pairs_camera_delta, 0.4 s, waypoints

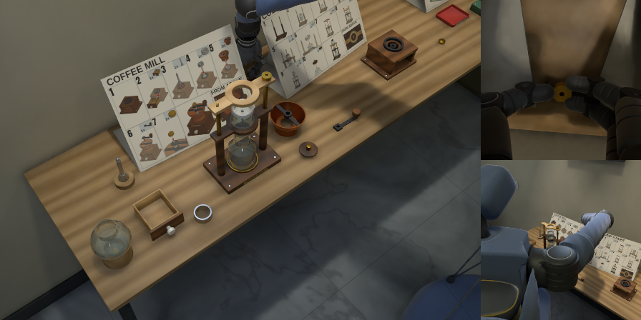R 17 -272 1776, -2 55 84, -78 52 -36, 13, tips 0 -20 158, 15 15 159, -15 16 160. Base. Camera 2059, 0 -59 -81

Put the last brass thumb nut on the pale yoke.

position x=-4 y=-122 z=-77 rotation rx=+1.2 ry=-2.1 rz=-11.9 grip=-13 thumb thumb_x=+0 thumb_y=+5 thumb_z=-2 index index_x=+0 index_y=-3 index_z=-1 middle middle_x=+0 middle_y=-6 middle_z=-2 | base forward=+0 left=+0 turn_left=+0.0
